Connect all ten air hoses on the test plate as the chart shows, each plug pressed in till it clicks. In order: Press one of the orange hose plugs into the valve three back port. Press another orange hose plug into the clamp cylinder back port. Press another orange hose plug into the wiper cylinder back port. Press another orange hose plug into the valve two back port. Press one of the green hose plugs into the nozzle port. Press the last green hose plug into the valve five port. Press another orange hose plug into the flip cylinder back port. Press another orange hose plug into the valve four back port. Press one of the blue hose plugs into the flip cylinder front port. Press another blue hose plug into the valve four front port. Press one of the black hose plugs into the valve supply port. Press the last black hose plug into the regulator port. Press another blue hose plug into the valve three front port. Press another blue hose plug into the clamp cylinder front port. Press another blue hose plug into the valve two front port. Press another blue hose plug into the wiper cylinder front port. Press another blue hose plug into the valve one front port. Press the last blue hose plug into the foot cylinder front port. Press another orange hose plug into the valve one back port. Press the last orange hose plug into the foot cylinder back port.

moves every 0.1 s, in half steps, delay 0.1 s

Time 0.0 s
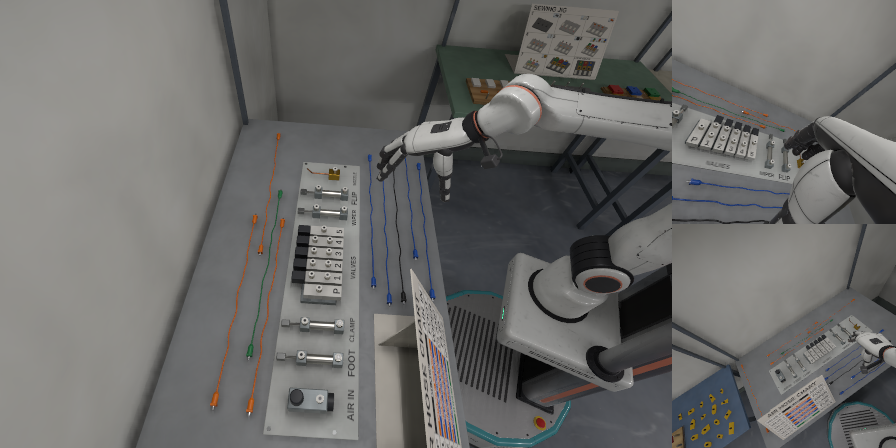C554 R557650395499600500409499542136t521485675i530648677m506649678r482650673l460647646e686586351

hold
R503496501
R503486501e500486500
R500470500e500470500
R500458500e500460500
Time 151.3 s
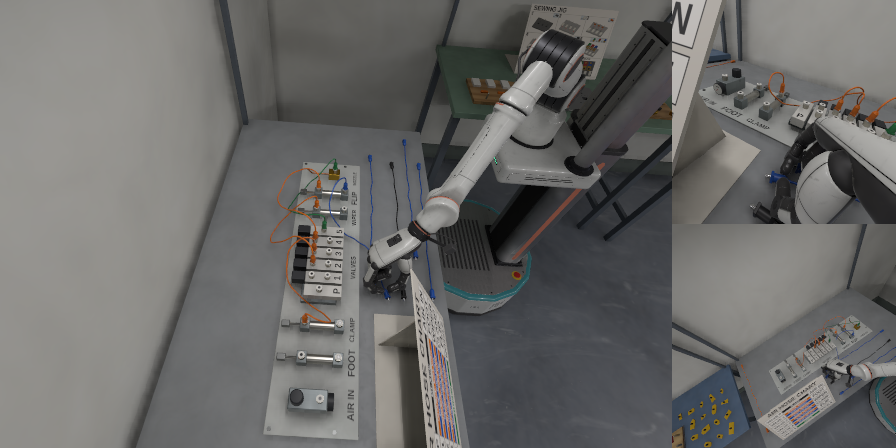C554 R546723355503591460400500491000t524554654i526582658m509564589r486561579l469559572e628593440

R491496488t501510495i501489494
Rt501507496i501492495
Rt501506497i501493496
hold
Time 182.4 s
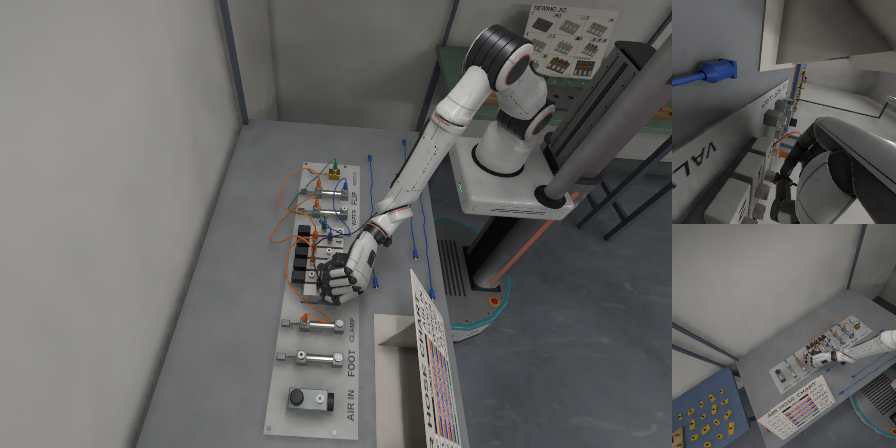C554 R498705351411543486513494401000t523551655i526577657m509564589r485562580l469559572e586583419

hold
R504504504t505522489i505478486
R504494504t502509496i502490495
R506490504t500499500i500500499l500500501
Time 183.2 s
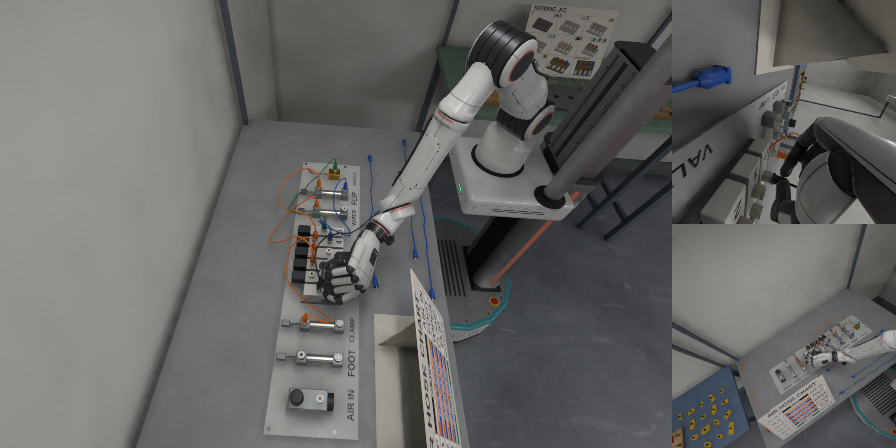C554 R500703352411544486513494401001t523550655i526579658m509564589r485562580l468559573e588580420

R542460508t501494500i499509499m500499508r500500505l500499502
R528472505t501497500i499507499m500499508r500499506l501496505
R510488503t501500500m499500509r501495506l501499506
Rm499499508r500497507l501499504
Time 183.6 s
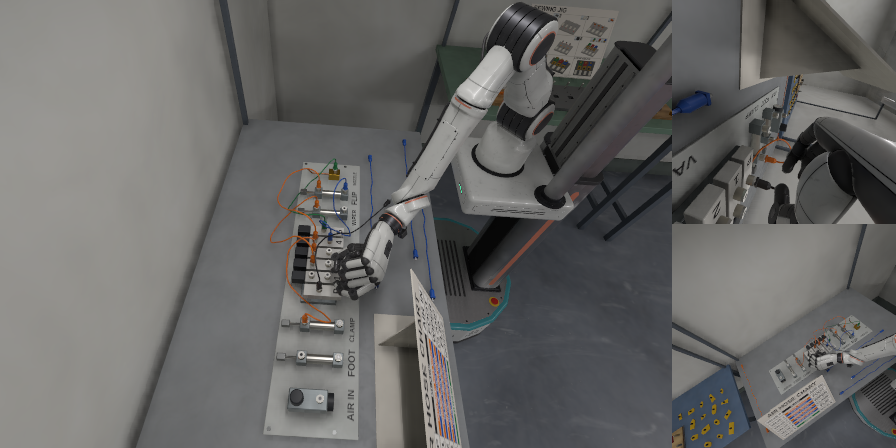C554 R508696353411544486513494401010t524544655i525588657m509563597r485560585l469556576e595573422

Rm500500503r500500505l501500502
R502492502t500498500i500501500m500500503r500501505l500500502
R504464504498502502500t500492500i499507500m500500503r500500503l500500502
R507432512496500502500t499488501i498511499m500500503l500500502
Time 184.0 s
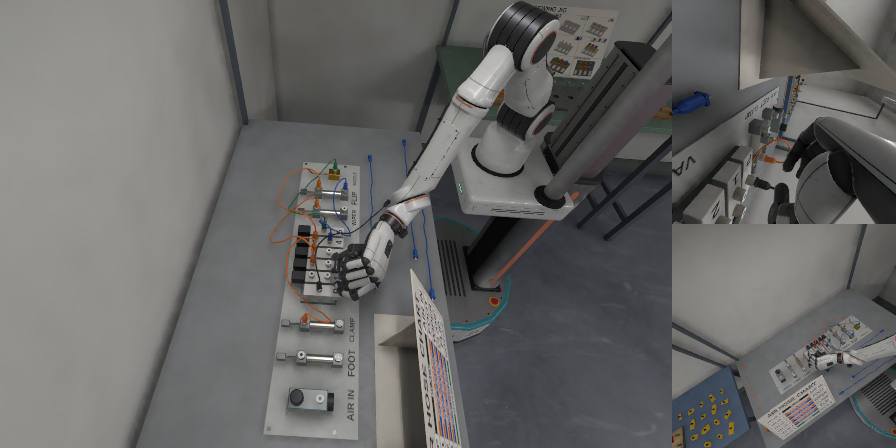C554 R508695353411544486513494401010t524544655i525589657m509562602r486558592l469556580e597571423

R520426547488492495500i499509499m500500502r500499502l501500502
R534436582479482487500t499495500l501500502
R537458594477476481500i500501500l501500502
R537474592477474475500
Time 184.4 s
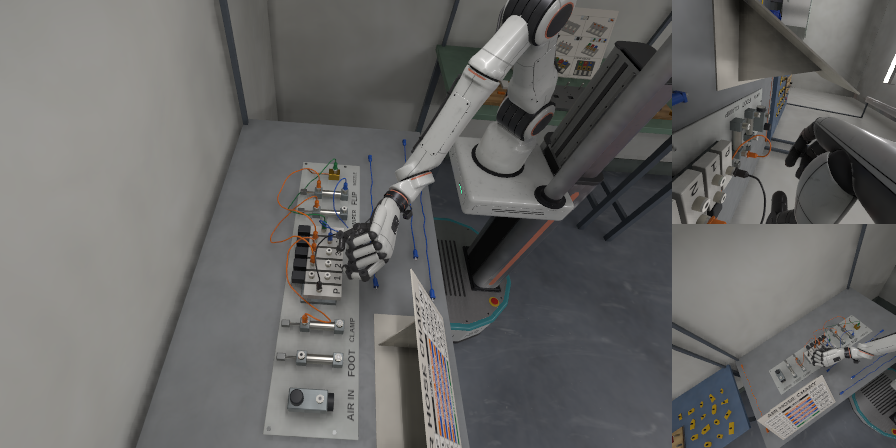C554 R514680364415546473521482404026t523534655i524600656m509562605r486557594l469556583e603562439

R536486586482472469500l501499501
R534492584488470467500
R532494584494466466500l500499501
R532498580502462466500
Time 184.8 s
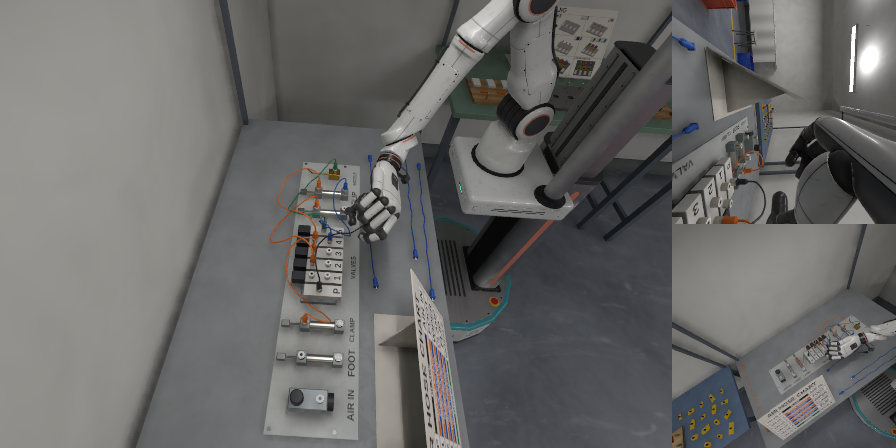C554 R523678381435558450536465413026t523533655i524600656m509562605r486557594l470555584e601561452

R532500582512458467500
R534502578524454467500
R532502572532452470500
R529504566539452474500
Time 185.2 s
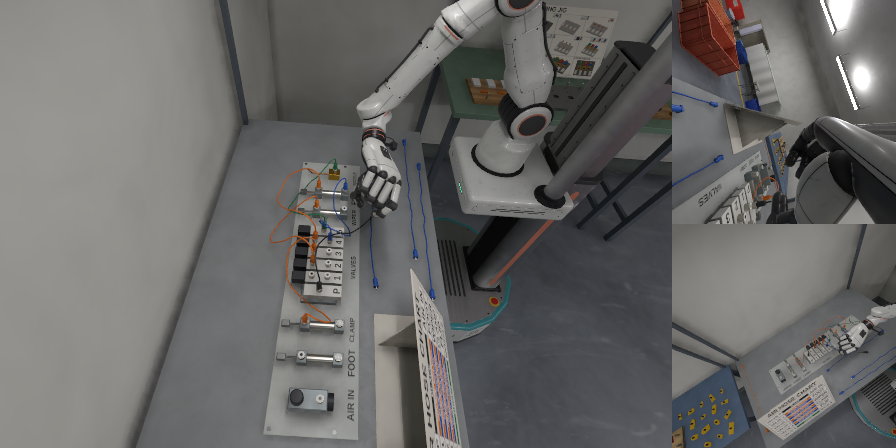C554 R532678397469575441554463424026t523533655i524600656m509562605r486557594l469555585e597563458

R527506559545454478500
R525506553551456481500
R526508549553460483500
R524510545553462487500
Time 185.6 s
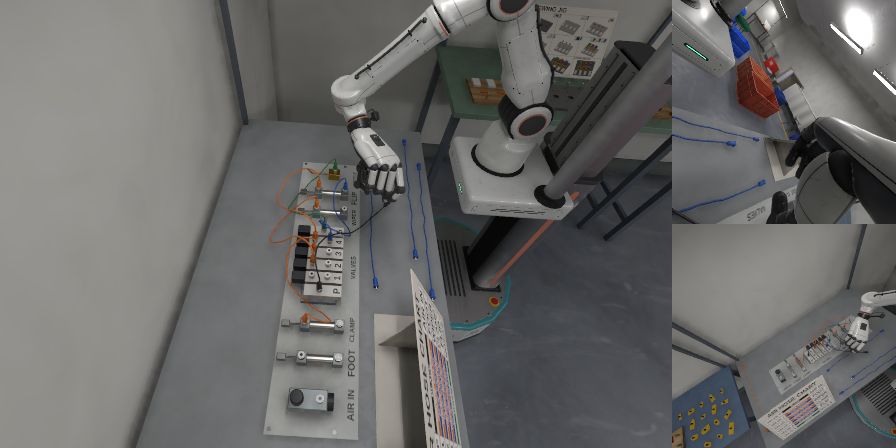C554 R539681411498593464573476435026t523533655i524600656m509562605r486557594l469555585e594565455

R524510543555464489500
R524512543557466489500
R522514541557468489500
R522516539559468491500
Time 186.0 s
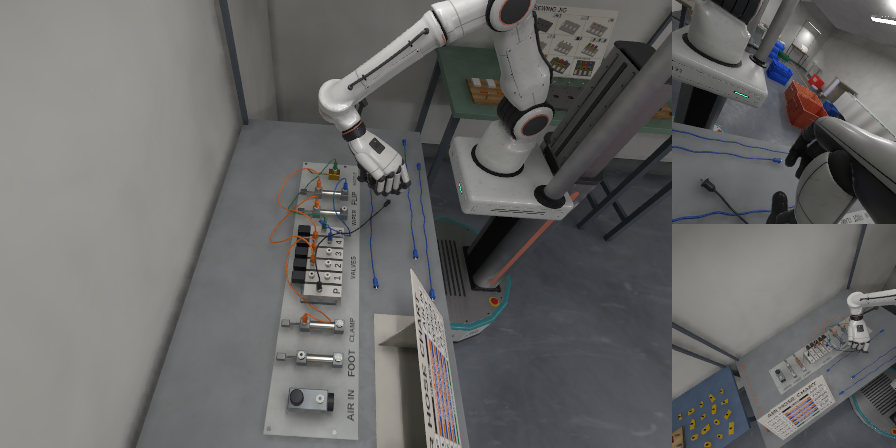C554 R545684422511599504586492450026t523533655i524600656m509562605r486557594l469555585e590568446

R522520539559468491500
R522526539551474491500
R520536537541480490500
R517544527524488491500
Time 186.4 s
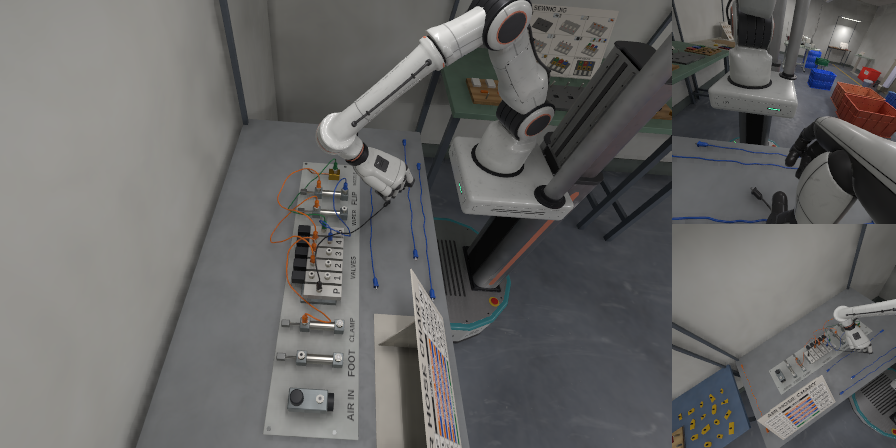C554 R549689433514589544595501468026t523533655i524600656m509562605r486557594l469555585e585575437

R509542516512496495500
R506524508
R504506504500500500500
hold
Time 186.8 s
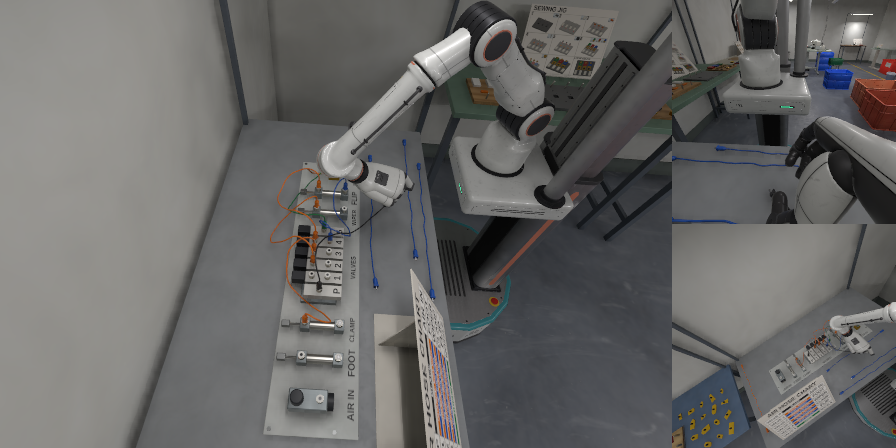C554 R551696436516583553596500471026t523533655i524600656m509562605r486557594l469555585e582579435

hold
R500470500498502500500
R500450504498508502500
R501480516498526504500
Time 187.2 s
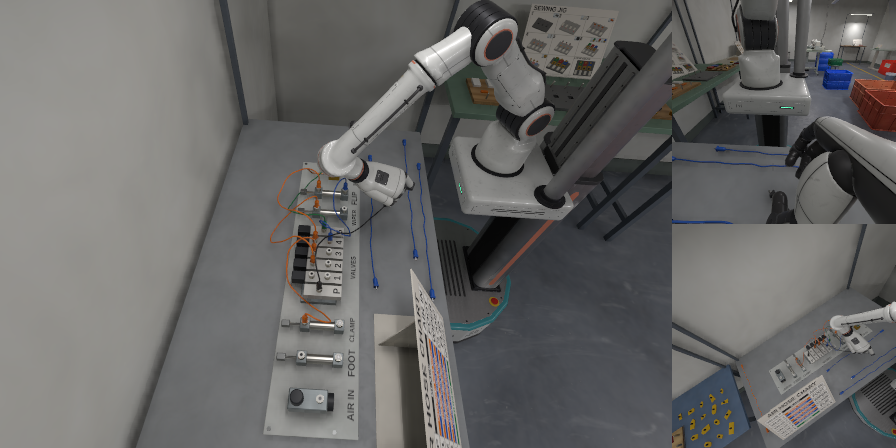C554 R551691436516584552595500470026t523534655i524600656m509562605r486557594l469555585e584576436

R505528526498544504500
R504558532498554502500
R504572532498554498500
R503578526500542496500
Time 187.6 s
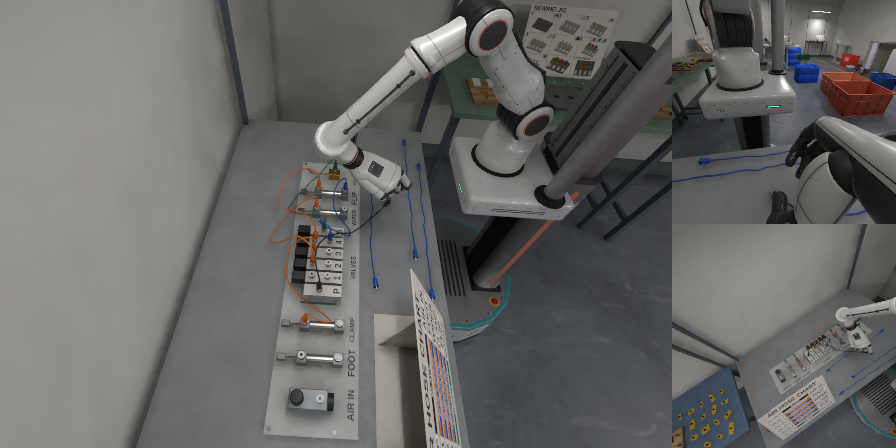C554 R552698441530585543580501441026t523534655i524600656m509562605r486557594l469555585e578580446

R503578518500528496500
R504564506500514500500
R504546502
R502524500
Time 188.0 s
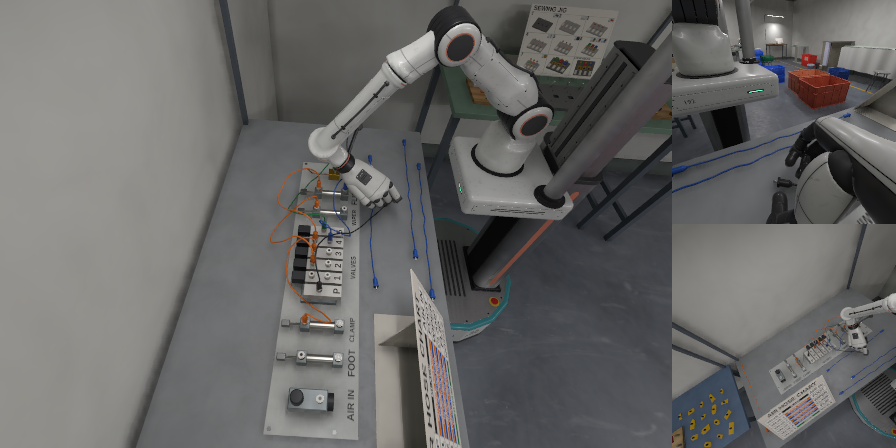C554 R553714443541583537568499426026t523534655i524600656m509562605r486557594l469555585e570589449

hold
hold
R502498502
hold
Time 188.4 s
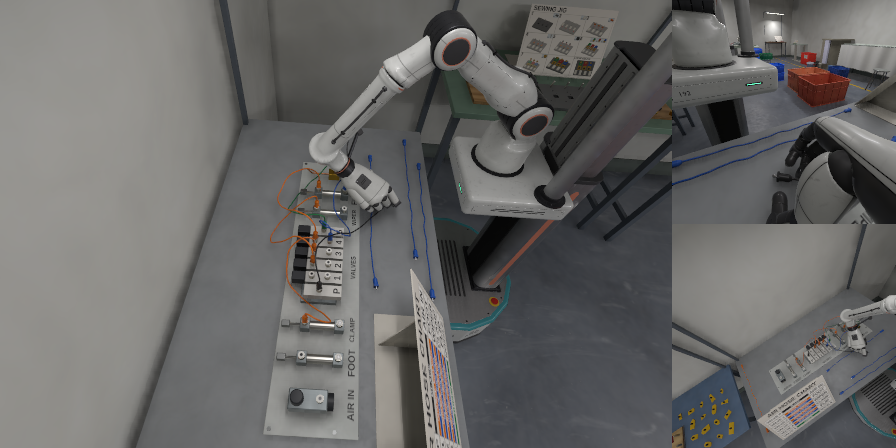C554 R553716443540584537568500427026t523534655i524600656m509562605r486557594l469555585e570589449

hold
R517512489496488504500t501506500i500495500
R529524477492476506500
R525526479494476506500
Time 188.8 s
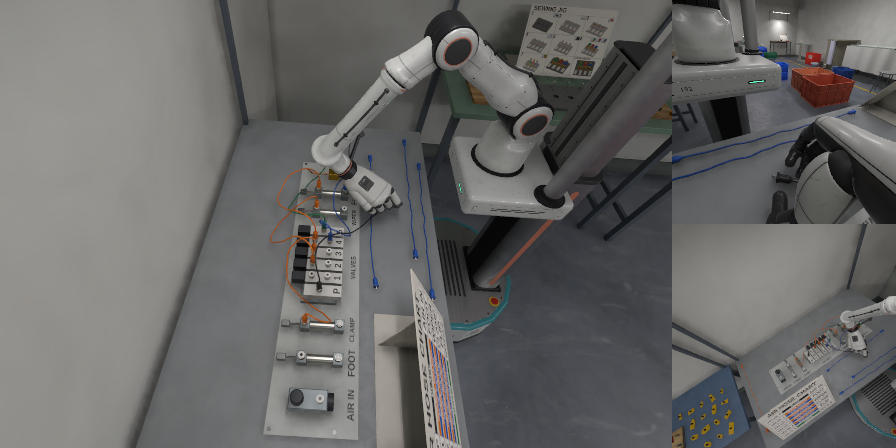C554 R555719441535586538574499433020t524538655i524596656m509562605r486557594l469555585e571588446

R514522491496484506500t501503499i501495500
R506520498496492504500t500502500
R504518500i500495500
R502512500t500502500i500495500
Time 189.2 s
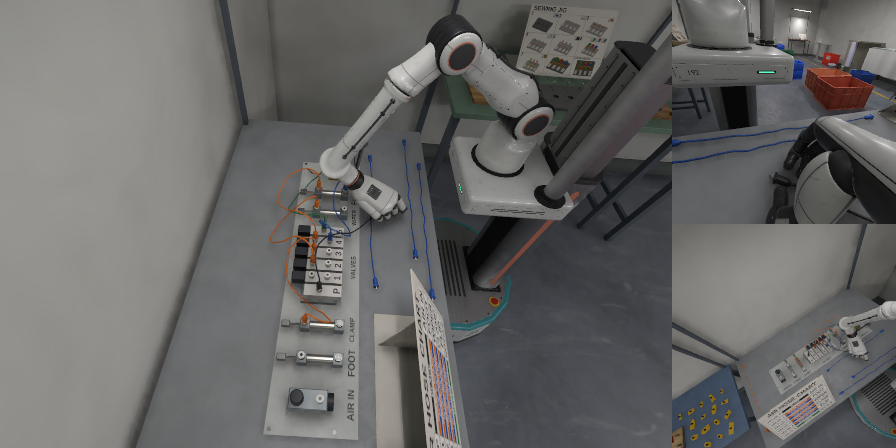C554 R557724439530588538579500439015t524541655i525591656m509562605r486557594l469555585e570590443

R502508500t500503500i500495500
Ri501495500
Rt499503500i500496500
Rt499503500i500496500
